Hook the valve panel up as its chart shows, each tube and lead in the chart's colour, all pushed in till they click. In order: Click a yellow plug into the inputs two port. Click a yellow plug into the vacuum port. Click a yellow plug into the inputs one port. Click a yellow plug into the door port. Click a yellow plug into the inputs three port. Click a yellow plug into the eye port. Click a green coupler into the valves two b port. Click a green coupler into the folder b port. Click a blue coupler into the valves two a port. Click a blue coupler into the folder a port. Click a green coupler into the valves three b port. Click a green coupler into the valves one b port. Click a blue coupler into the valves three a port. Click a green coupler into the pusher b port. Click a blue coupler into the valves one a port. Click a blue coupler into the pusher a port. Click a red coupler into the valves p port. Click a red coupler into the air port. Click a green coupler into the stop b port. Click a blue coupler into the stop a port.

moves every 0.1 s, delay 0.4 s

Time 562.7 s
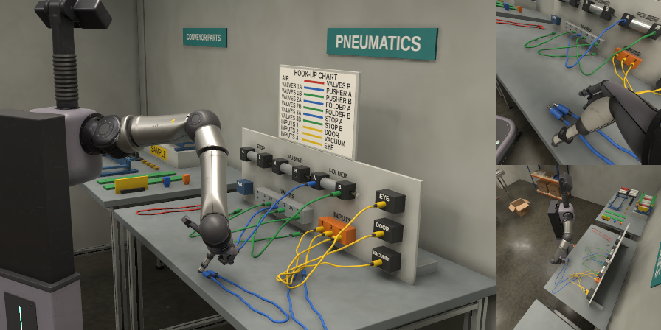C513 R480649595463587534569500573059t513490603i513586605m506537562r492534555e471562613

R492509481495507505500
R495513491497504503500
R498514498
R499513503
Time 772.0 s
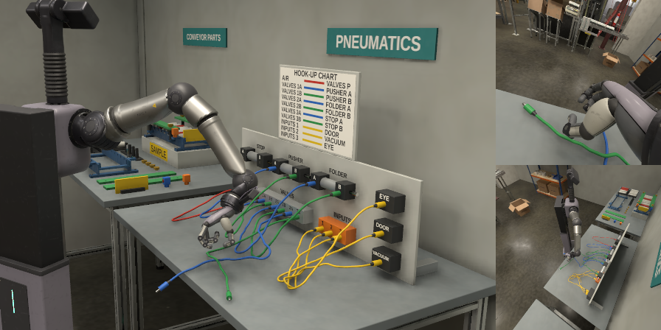C513 R485638586513587453403501475016t514520590i514559591m506537562r492534555e458547641

hold
hold
hold
hold
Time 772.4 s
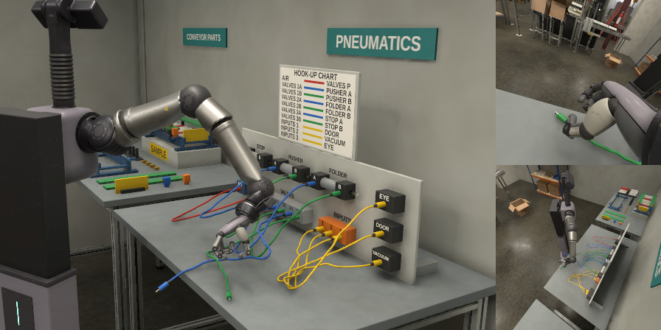C513 R493638573513587453403501475016t514520590i514559591m506537562r492534555e465547628

hold
hold
hold
hold
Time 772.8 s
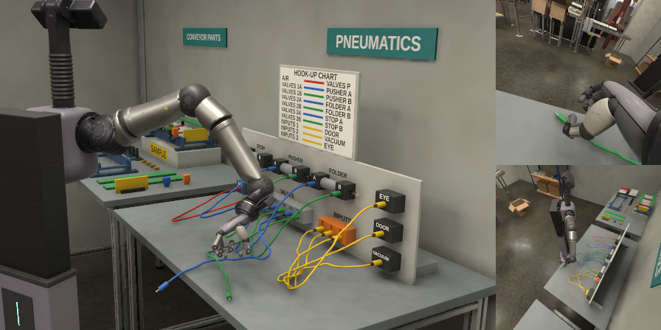C513 R492637574513587452403501475016t514520590i514559591m506537562r492534555e465547628

R498504500500501500500
R498510498500503500500
R496519496500505500500
R495526494499507500500
